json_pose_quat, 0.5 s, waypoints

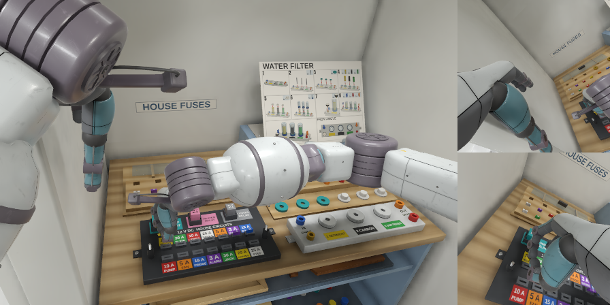R 677 227 71, -4 13 -99, 97 -24 -7, 0, tips 24 46 135, 34 61 133, 9 55 79. L 575 360 410, 25 9 -96, -97 9 -24, 119, tips 22 14 152, 30 -130 154, 6 -130 154. Base. Camera 132 362 650, 75 -41 -52, -44 -90 7
{"right": {"position": [0.677, 0.227, 0.071], "rotation": [0.064, -0.787, -0.613, -0.023], "gripper": 0.000, "thumb": [0.024, 0.046, 0.135], "index": [0.034, 0.061, 0.133], "middle": [0.009, 0.055, 0.079]}, "left": {"position": [0.575, 0.360, 0.410], "rotation": [0.123, -0.672, 0.729, -0.052], "gripper": 0.119, "thumb": [0.022, 0.014, 0.152], "index": [0.030, -0.130, 0.154], "middle": [0.006, -0.130, 0.154]}, "base": [0.000, 0.000, 0.000]}

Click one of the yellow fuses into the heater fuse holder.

{"right": {"position": [0.701, 0.216, 0.083], "rotation": [0.057, -0.770, -0.635, 0.000], "thumb": [0.030, 0.068, 0.121], "index": [0.030, 0.053, 0.130]}}
